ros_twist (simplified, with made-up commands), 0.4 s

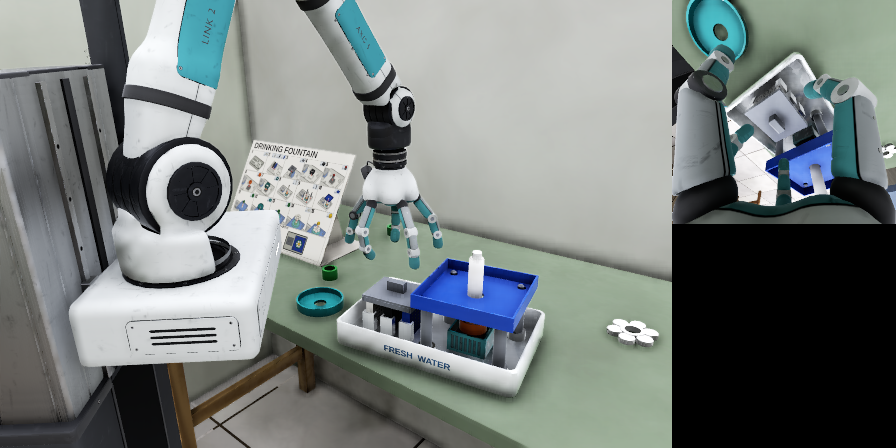R 360 278 148, 0 -1 -100, 83 -56 1, 158, tips 0 -89 147, 47 -15 147, 52 71 146, -52 71 146, -48 -16 146. Base. Camera 256 -591 506, 0 94 -34, 100 -2 -4

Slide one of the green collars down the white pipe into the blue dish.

twist: {linear: {x: -0.127, y: 0.172, z: -0.047}, angular: {x: 0.00, y: 0.00, z: 0.00}}
gripper: {position: 0.158}
thumb: {thumb_x: 0.000, thumb_y: 0.016, thumb_z: 0.003}
index: {index_x: -0.023, index_y: 0.007, index_z: 0.000}
middle: {middle_x: -0.006, middle_y: -0.010, middle_z: 0.004}
ring: {ring_x: 0.008, ring_y: -0.010, ring_z: 0.004}
little: {little_x: 0.023, little_y: 0.008, little_z: 0.000}
cmd_vel: {linear: {x: 0.000, y: 0.000}, angular: {z: 0.000}}
